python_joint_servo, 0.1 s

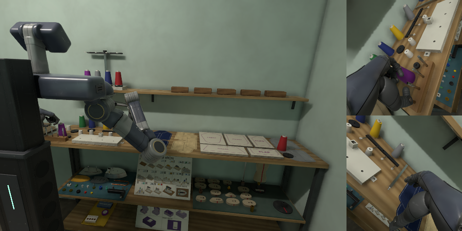R joints 82 52 -64 135 57 -94 19, 381 -251 158, 9 2 -100, 98 20 9, 96, tips 15 -12 123, 21 106 124, 4 106 125, -13 107 122, -28 104 102. L joints 87 55 -67 102 82 -83 -37, 429 341 100, 6 -5 -100, -76 65 -8, 15, tips 17 -26 106, 18 -68 108, 6 -43 75, -10 -40 67, -21 -39 60. Torso joints 518. Base. Camera -630 -589 522, 96 9 -27, 10 -99 3
right.servo_j([1.427, 0.905, -1.115, 2.355, 1.001, -1.637, 0.337])
right.gripper.move(0.096)
right.move_thumb(0.015, -0.012, 0.123)
right.move_index(0.021, 0.106, 0.124)
right.move_middle(0.004, 0.106, 0.125)
right.move_ring(-0.013, 0.107, 0.122)
right.move_little(-0.028, 0.104, 0.102)
left.servo_j([1.519, 0.953, -1.163, 1.779, 1.436, -1.448, -0.639])
left.gripper.move(0.015)
left.move_thumb(0.017, -0.026, 0.106)
left.move_index(0.018, -0.068, 0.108)
left.move_middle(0.006, -0.043, 0.075)
left.move_ring(-0.010, -0.040, 0.067)
left.move_little(-0.021, -0.039, 0.060)
torso.move(0.518)
base.move(0.000, 0.000, 0.000)

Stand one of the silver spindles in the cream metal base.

left.servo_j([1.525, 0.926, -1.183, 1.771, 1.413, -1.434, -0.660])
left.gripper.move(0.011)
left.move_thumb(0.017, -0.031, 0.106)
left.move_index(0.018, -0.063, 0.108)
left.move_ring(-0.010, -0.039, 0.066)
